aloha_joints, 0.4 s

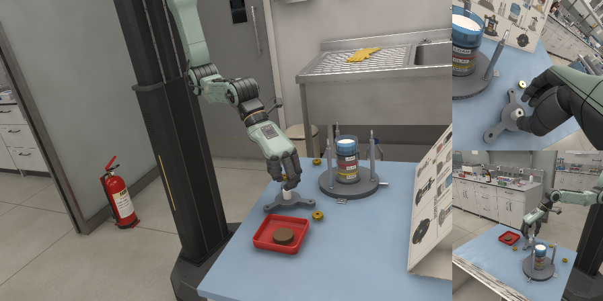R joints 27 6 93 2 -62 -3, 573 -229 76, 0 0 -100, 91 -42 0, 31, tips 19 31 149, 30 81 150, 8 82 150, -13 48 80. Torso joints 826. Base. Camera 1067 -914 562, -65 65 -40, 75 64 -19
[0.479, 0.099, 1.627, 0.029, -1.079, -0.051, 0.27, 0.019, 0.031, 0.149, 0.030, 0.081, 0.150, 0.008, 0.082, 0.150, -0.013, 0.048, 0.080, 0.826, 0.000, 0.000, 0.000]

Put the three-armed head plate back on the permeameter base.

[0.477, 0.097, 1.534, 0.029, -0.982, -0.052, 0.28, 0.019, 0.031, 0.149, 0.030, 0.082, 0.151, 0.008, 0.082, 0.150, -0.013, 0.048, 0.080, 0.826, 0.000, 0.000, 0.000]
